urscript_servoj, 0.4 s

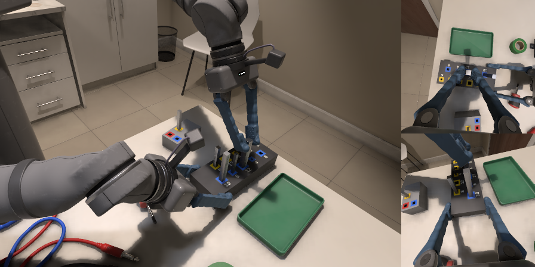R joints 35 22 -30 79 86 -72 158, 669 -88 25, 39 66 -64, 86 -51 0, 80. L joints 75 12 -79 66 -139 77 2, 723 -13 102, 40 -24 -88, -51 -86 0, 17. Camera 735 -448 465, -19 75 -64, 95 30 7
servoj([0.6119, 0.3888, -0.5297, 1.3760, 1.4962, -1.2495, 2.7636]) # right
rq_move(91) # right
servoj([1.3053, 0.2135, -1.3723, 1.1447, -2.4278, 1.3424, 0.0315]) # left
rq_move(220) # left

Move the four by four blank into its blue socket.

servoj([0.6123, 0.3884, -0.5306, 1.3767, 1.4935, -1.2493, 2.7661]) # right
rq_move(111) # right
servoj([1.3039, 0.3340, -1.3540, 1.3542, -2.4830, 1.3290, 0.1290]) # left
rq_move(229) # left
